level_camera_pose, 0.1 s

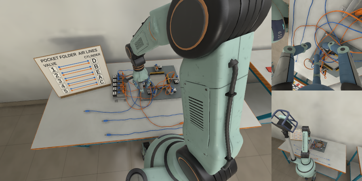R 43 563 342, 18 95 -25, 2 25 97, 38, tips 0 -27 147, 23 13 146, -23 14 146. Base. Head -5 60. Camera 1551, 0 87 50, 100 0 0
R511641336518595475502525597038t500500500i500500500m500500500 B500500500 E500500

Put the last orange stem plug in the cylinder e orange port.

R522642326531590468479539590038
